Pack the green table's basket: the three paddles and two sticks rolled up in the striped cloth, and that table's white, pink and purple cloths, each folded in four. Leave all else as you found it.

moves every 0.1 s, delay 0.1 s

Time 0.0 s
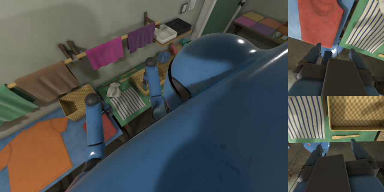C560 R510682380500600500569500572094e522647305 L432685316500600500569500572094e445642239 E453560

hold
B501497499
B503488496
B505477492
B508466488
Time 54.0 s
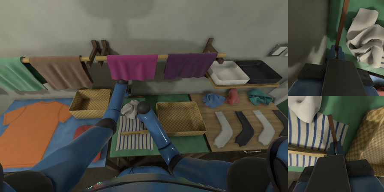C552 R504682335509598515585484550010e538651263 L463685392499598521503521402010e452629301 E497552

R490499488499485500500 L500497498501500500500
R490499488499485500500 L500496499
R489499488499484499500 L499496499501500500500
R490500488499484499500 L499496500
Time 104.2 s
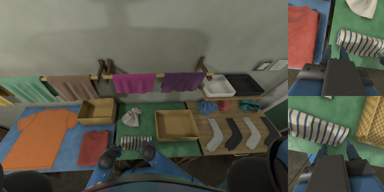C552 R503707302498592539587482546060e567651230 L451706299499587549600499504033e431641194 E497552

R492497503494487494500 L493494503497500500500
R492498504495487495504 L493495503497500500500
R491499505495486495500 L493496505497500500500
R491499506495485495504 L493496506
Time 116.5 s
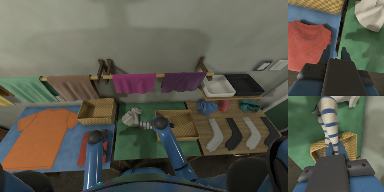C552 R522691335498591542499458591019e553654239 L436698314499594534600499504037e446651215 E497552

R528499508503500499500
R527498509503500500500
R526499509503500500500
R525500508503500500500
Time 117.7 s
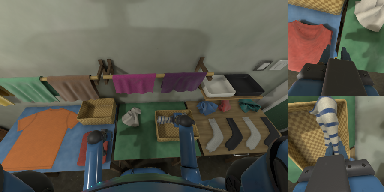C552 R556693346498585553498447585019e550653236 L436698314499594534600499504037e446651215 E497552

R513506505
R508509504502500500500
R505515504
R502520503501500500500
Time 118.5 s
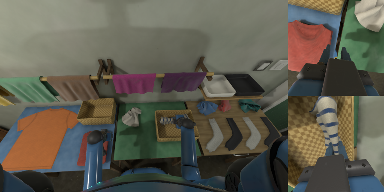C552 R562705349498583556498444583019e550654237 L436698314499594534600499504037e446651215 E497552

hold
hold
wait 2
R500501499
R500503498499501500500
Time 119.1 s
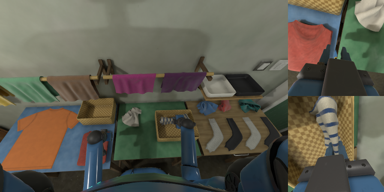C552 R562705349498583556498444583019e550654237 L436698314499594534600499504037e446651215 E497552

R500505497
R499505497
R499505497499500500500
R500504497
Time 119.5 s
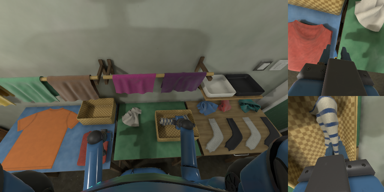C552 R562707348498583555499445583019e550653237 L436698314499594534600499504037e446651215 E497552

R500504497
R500504497499500500500
R500504497
R500504497499500500500
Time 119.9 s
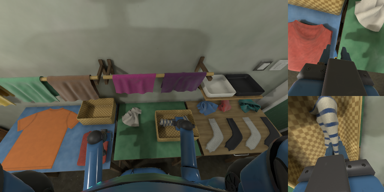C552 R562709347498584554499446584019e550653236 L436698314499594534600499504037e446651215 E497552

R500504496498500500500
R500504496498500500500
R500504495498500500500
R500504494498500500500
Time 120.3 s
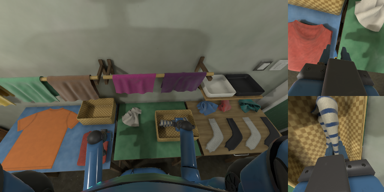C552 R562712345498586552499448586019e550653236 L436698314499594534600499504037e446651215 E497552

R501503495497500500500
R501503495497500500500
R500503495497500499500
R500503494496500499500
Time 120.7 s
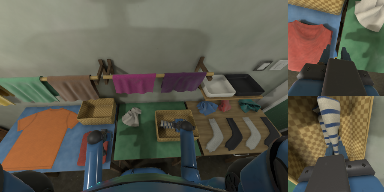C552 R562713343498588548499452588019e550653236 L436698314499594534600499504037e446651215 E497552

R500503494496500500500
R500503495496500500500
R500502495497500500500
R500502494497500500500
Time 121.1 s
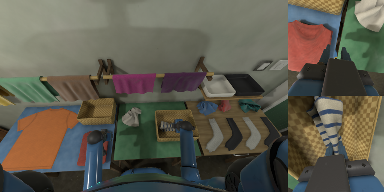C552 R562715340499590543499457590019e550654237 L436698314499594534600499504037e446651215 E497552

R501503493496500500500
R501503494496500499500
R500502494496500499500
R500502494496500500500
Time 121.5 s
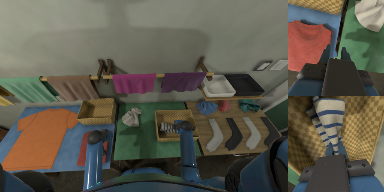C552 R562716338499592538499462592019e550654237 L436698314499594534600499504037e446651215 E497552

R500502494496500500500
R500502494496500500500
R500502493496500500500
R501502493496500500500
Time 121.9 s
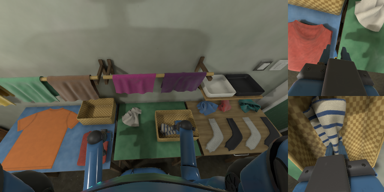C552 R562717335499595532499468595019e550654238 L436698314499594534600499504037e446651215 E497552

R501502493496500500500
R500503494496500499500
R500503494495500499500
R500503493495500500500
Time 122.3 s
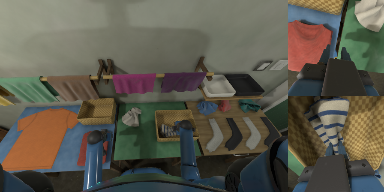C552 R562718332499596527499473596018e550654238 L436698314499594534600499504037e446651215 E497552

R500503493496500500504
R501504493496500500500
R501505493495500500500
R500500501500500500500
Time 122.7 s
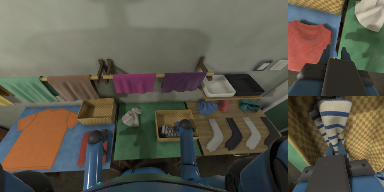C552 R563718330499598521499479598017e550654239 L436698314499594534600499504037e446651216 E497552

hold
hold
hold
hold
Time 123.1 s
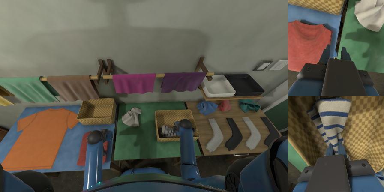C552 R562718330499598521499479598016e550654239 L436698314499594534600499504037e446651215 E497552

hold
hold
hold
hold
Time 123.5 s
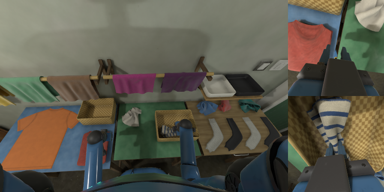C552 R563718330499598522499478598016e550654239 L436698314499594534600499504037e446651215 E497552

hold
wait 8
R500500499500500500508
R500500499500500500510
R500501499499500500503
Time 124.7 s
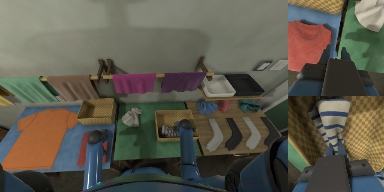C552 R562718330499598522499478598016e550654239 L436698314499594534600499504037e446651215 E497552

R501501499499499500508
R501500499
R500500499499500500514
R500500499
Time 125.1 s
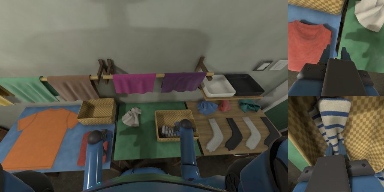C552 R563718329499598521498479598026e550654239 L436698314499594534600499504037e446651215 E497552

R500500499499500499506
hold
R500499500499500500508
R500498501498500500500
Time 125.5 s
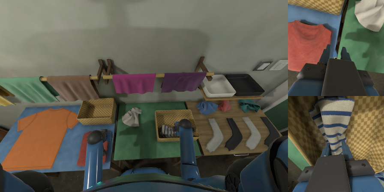C552 R563718329500598519498481598043e550654239 L436698314499594534600499504037e446651215 E497552

R500498501498500500505
R500498500
R500497499499500500503
R500493499498500500500
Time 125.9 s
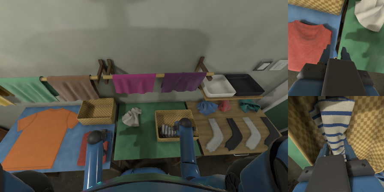C552 R563718329500599517498483599053e550654240 L436698314499594534600499504037e446651215 E497552

R500489500
R500484499499500500500
R500480499499500500503
R500479499
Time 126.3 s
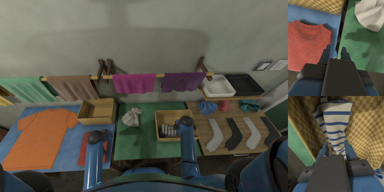C552 R563712329500599515498485599056e551654241 L436698314499594534600499504037e446651215 E497552

R500478499
R500477499
R500478500
R500480501
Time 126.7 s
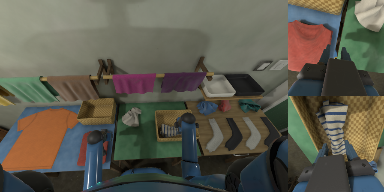C552 R563702329500599515498485599056e551654241 L436698314499594534600499504037e446651215 E497552

R500484501
R500491500
hold
hold
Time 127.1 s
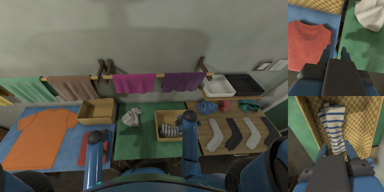C552 R563696329500599515498485599056e551654243 L436698314499594534600499504037e446651215 E497552

R500500500
hold
hold
hold
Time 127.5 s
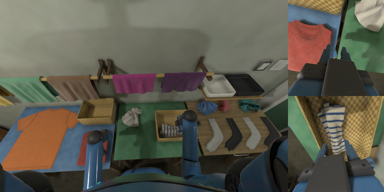C552 R563696329500599515498485599056e551654243 L436698314499594534600499504037e446651215 E497552

hold
hold
hold
hold
hold
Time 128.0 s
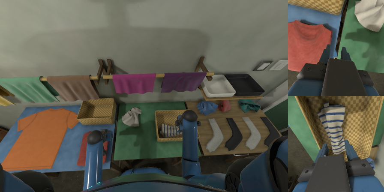C552 R563696329500599515498485599056e551654243 L436698314499594534600499504037e446651215 E497552

R500507504496500500515
R500515508493499500526
R499519509493499500500
R499520508494500500528
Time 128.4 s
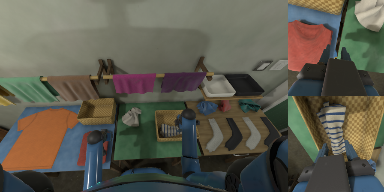C552 R563699331500600509498491600056e552654247 L436698314499594534600499504037e446651216 E497552

R500519505495500500500
R500518502497500500500
R500518501498500500500
R500517501
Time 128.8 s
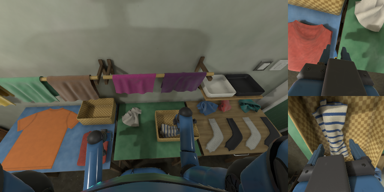C552 R562708333499600501498499600084e552653253 L436698314499594534600499504037e446651215 E497552

R500514502
R500510501499500500500
R500505500
hold
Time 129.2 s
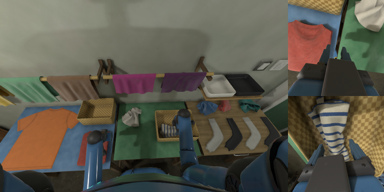C552 R562715334499600500498500600084e552653255 L436698314499594534600499504037e446651215 E497552

hold
hold
hold
R500500500
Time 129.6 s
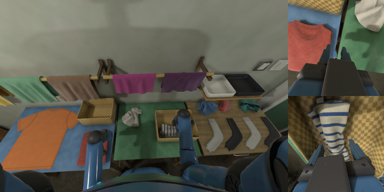C552 R562715333499600499498501600084e552653255 L436698314499594534600499504037e446651215 E497552

R500502501
R500504500
R500505500
R500505500
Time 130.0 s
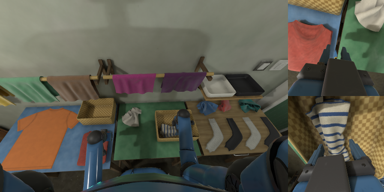C552 R562716333499600499498501600084e552653255 L436698314499594534600499504037e446651215 E497552

R500505500
R500505500501501499500
R500504500
R500505500500500500500
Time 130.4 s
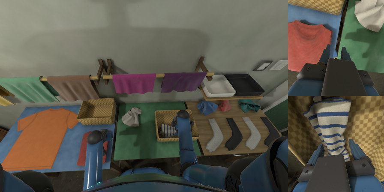C552 R562719334500600500498500600084e552653255 L436698314499594534600499504037e446651215 E497552

R500505500
R500505500
R500505500
R500504500
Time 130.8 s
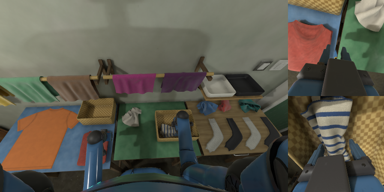C552 R563721334500600500498500600084e552653255 L436698314499594534600499504037e446651215 E497552

R500504500
R500504500
R500503500
hold
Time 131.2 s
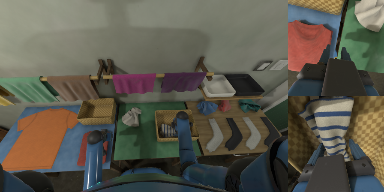C552 R563723334500600500498500600084e552653255 L436698314499594534600499504037e446651215 E497552

hold
hold
hold
hold
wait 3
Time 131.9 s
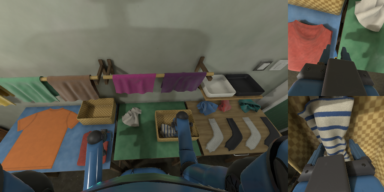C552 R563723334500600500498500600084e552653255 L436698314499594534600499504037e446651215 E497552

hold
hold
hold
hold
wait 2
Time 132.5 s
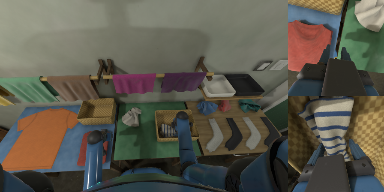C552 R563723334500600500498500600084e552653255 L436698314499594534600499504037e446651215 E497552

hold
hold
hold
hold
hold
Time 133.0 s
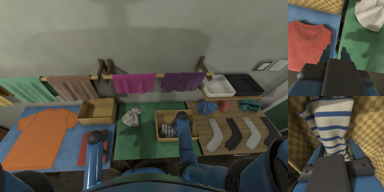C552 R563723334500600500498500600084e552653255 L436698314499594534600499504037e446651215 E497552

hold
hold
hold
hold
hold
